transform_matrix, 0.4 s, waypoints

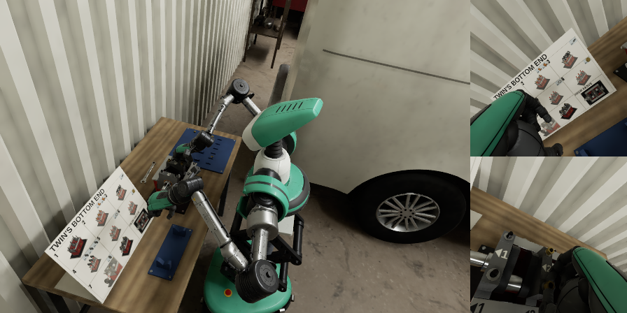R 447 -39 177, -1 2 -100, 95 -30 -1, 1, tips 17 35 106, 19 56 108, 7 45 63, -10 41 56, -22 41 51. L 380 340 281, -1 1 -100, -100 1 1, 22, tips 15 -21 124, 15 -72 125, 6 -43 74, -10 -40 66, -21 -39 60. Base. Camera 96 935 1112, 9 -77 -63, -96 -23 14
right matrix: 0.298 0.954 -0.010 0.447 0.954 -0.298 0.017 -0.039 0.014 -0.014 -1.000 0.177; gripper: 0.001; thumb: 0.017 0.035 0.106; index: 0.019 0.056 0.108; middle: 0.007 0.045 0.063; ring: -0.010 0.041 0.056; little: -0.022 0.041 0.051
left matrix: -0.012 -1.000 -0.005 0.380 -1.000 0.012 0.008 0.340 -0.008 0.005 -1.000 0.281; gripper: 0.022; thumb: 0.015 -0.021 0.124; index: 0.015 -0.072 0.125; middle: 0.006 -0.043 0.074; ring: -0.010 -0.040 0.066; little: -0.021 -0.039 0.060
base: 0.000 0.000 0.000

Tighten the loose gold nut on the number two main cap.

right matrix: 0.952 0.306 -0.002 0.446 0.306 -0.952 0.008 -0.038 0.001 -0.008 -1.000 0.177; gripper: 0.000; thumb: 0.020 0.050 0.097; index: 0.022 0.042 0.099; ring: -0.010 0.043 0.055; little: -0.021 0.041 0.051
left matrix: -0.012 -1.000 -0.005 0.380 -1.000 0.012 0.007 0.340 -0.007 0.005 -1.000 0.282; index: 0.015 -0.073 0.125; middle: 0.006 -0.044 0.073
